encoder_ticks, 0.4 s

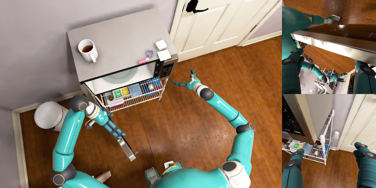R joints 49 57 -18 104 -143 55 -67, 664 -289 67, 79 16 -60, 25 -96 8, 126, tips 0 -75 146, 12 74 147, -12 74 147. L joints 110 73 -56 85 -45 109 70, 454 203 310, -39 -41 -82, 85 19 -50, 126, tips 0 75 145, 12 -74 147, -12 -74 147. Torso joints 395. Camera 308 122 1198, 28 -9 -96, -31 -95 0
2601,2695,1849,3227,426,2675,1287,126,0,-75,146,12,74,147,-12,74,147,3302,2882,1412,3010,1538,3294,2846,126,0,75,145,12,-74,147,-12,-74,147,395

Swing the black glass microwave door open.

2608,2711,1849,3231,456,2701,1283,126,0,-75,146,12,74,147,-12,74,147,3286,2954,1419,3070,1544,3299,2868,126,0,75,145,12,-74,147,-12,-74,147,395
